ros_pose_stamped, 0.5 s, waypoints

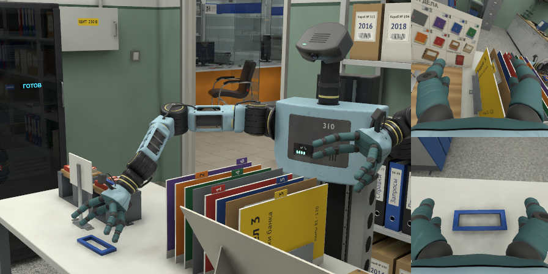R 660 -395 55, 75 -14 -65, -18 -98 0, 112, tips 19 -80 122, 19 80 122, -19 80 122, -19 -80 122. L 495 211 297, 80 -46 -38, -34 -88 33, 112, tips 19 66 131, 19 -66 131, -19 -66 131, -19 66 131. Base. Camera 1568 619 596, -80 -57 -21, -58 81 1
right_pose: {position: {x: 0.6604, y: -0.3954, z: 0.0547}, orientation: {x: 0.905, y: -0.085, z: 0.415, w: 0.036}}
right_gripper: {position: 0.1117}
right_thumb: {thumb_x: 0.0186, thumb_y: -0.0802, thumb_z: 0.1219}
right_index: {index_x: 0.0186, index_y: 0.0802, index_z: 0.1221}
right_middle: {middle_x: -0.0186, middle_y: 0.0802, middle_z: 0.1220}
right_ring: {ring_x: -0.0186, ring_y: -0.0801, ring_z: 0.1222}
left_pose: {position: {x: 0.4948, y: 0.2112, z: 0.2972}, orientation: {x: 0.828, y: -0.063, z: 0.504, w: 0.239}}
left_gripper: {position: 0.1117}
left_thumb: {thumb_x: 0.0186, thumb_y: 0.0661, thumb_z: 0.1310}
left_index: {index_x: 0.0186, index_y: -0.0661, index_z: 0.1310}
left_middle: {middle_x: -0.0186, middle_y: -0.0661, middle_z: 0.1310}
left_ring: {ring_x: -0.0186, ring_y: 0.0662, ring_z: 0.1310}
base: {forward: 0.0000, left: 0.0000, turn_left: 0.000}

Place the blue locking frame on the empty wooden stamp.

right_pose: {position: {x: 0.6607, y: -0.3949, z: 0.0236}, orientation: {x: 0.905, y: -0.084, z: 0.415, w: 0.037}}
right_thumb: {thumb_x: 0.0186, thumb_y: -0.0803, thumb_z: 0.1219}
right_index: {index_x: 0.0186, index_y: 0.0803, index_z: 0.1220}
right_middle: {middle_x: -0.0186, middle_y: 0.0803, middle_z: 0.1219}
right_ring: {ring_x: -0.0186, ring_y: -0.0806, ring_z: 0.1220}
left_pose: {position: {x: 0.4947, y: 0.2113, z: 0.2972}, orientation: {x: 0.827, y: -0.063, z: 0.504, w: 0.239}}
